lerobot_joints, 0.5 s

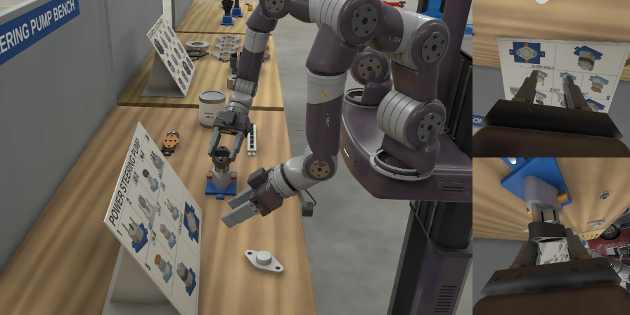R joints 15 41 27 101 -94 -51 13, 458 -117 100, 26 73 -63, -94 33 -1, 55. L joints 25 10 48 124 -33 -51 -2, 414 245 149, 75 -13 -65, 17 99 0, 52. Torso joints 867. Base. Camera 392 1104 729, 2 -89 -46, -100 -3 2
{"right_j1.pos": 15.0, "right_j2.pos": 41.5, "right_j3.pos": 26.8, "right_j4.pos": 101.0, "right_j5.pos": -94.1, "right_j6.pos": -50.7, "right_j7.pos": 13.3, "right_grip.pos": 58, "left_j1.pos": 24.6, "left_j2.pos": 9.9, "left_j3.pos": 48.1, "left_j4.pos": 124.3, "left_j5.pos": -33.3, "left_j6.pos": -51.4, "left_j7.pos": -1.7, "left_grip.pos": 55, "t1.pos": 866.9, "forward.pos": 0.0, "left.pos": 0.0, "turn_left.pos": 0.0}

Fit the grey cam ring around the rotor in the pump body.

{"right_j1.pos": 15.1, "right_j2.pos": 43.5, "right_j3.pos": 27.5, "right_j4.pos": 99.5, "right_j5.pos": -93.3, "right_j6.pos": -50.7, "right_j7.pos": 11.8, "right_grip.pos": 48, "left_j1.pos": 24.7, "left_j2.pos": 9.9, "left_j3.pos": 48.1, "left_j4.pos": 124.4, "left_j5.pos": -33.3, "left_j6.pos": -51.5, "left_j7.pos": -1.7, "left_grip.pos": 55, "t1.pos": 867.0, "forward.pos": -0.1, "left.pos": 0.0, "turn_left.pos": 0.0}
